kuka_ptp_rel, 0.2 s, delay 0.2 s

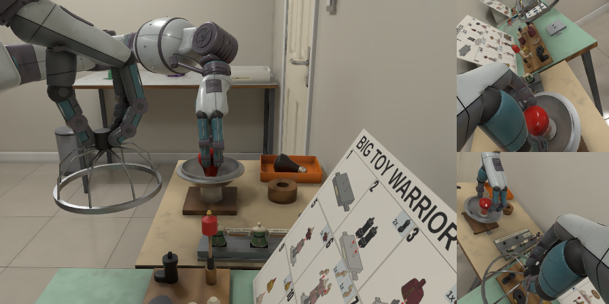R joints 144 34 -80 132 82 -76 63, 521 79 270, 1 0 -100, 76 65 1, 14, tips 21 40 153, 30 75 155, 6 73 155. L joints 147 88 -106 115 120 -69 -48, 572 405 127, -1 0 -100, -32 95 1, 60, tips 21 -18 153, 30 -98 155, 5 -98 155. Torso joints 282. Camera 803 -352 416, -23 91 -34, 97 24 -1

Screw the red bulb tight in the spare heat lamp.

R: GRIP(0.0)
L: PTP_REL {A1 -1.53, A2 1.93, A3 2.09, A4 4.96, A5 -13.11, A6 1.89, A7 23.08}
